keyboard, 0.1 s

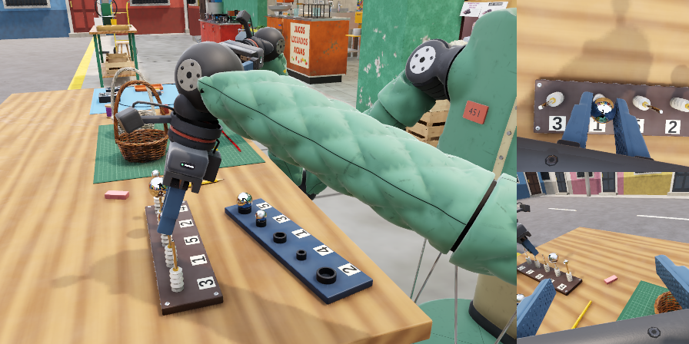R -107 144 1013, -63 15 -77, -78 -16 61, 110. L -133 288 545, -34 94 -5, -14 0 99, 24. Camera 373, -1 37 93, 100 1 0

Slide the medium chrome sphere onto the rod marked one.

L> f1 x23
